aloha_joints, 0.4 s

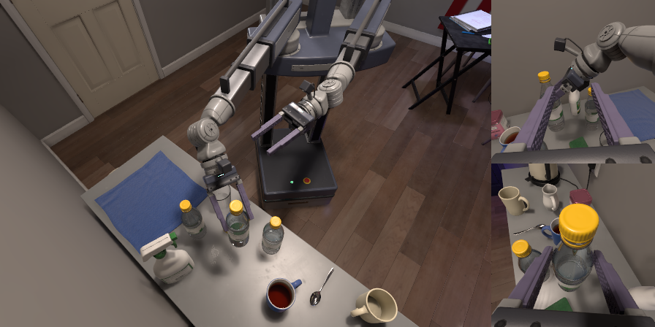R joints 28 114 114 42 -60 119, 773 -402 261, 71 28 -65, 37 -93 0, 59. L joints -33 55 75 69 -26 109, 620 -321 378, 53 -83 -16, -84 -54 0, 53. Torso joints 727. Camera 1027 -389 868, -58 3 -81, 8 100 -2
[-0.582, 0.055, 0.075, 1.201, -0.449, 1.905, 0.66, 0.493, 0.114, 0.114, 0.732, -1.055, 2.072, 0.74, 0.727]

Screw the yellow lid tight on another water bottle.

[-0.579, 0.055, 0.075, 1.188, -0.448, 1.917, 0.66, 0.544, 0.084, 0.084, 0.825, -1.260, 1.847, 0.62, 0.727]
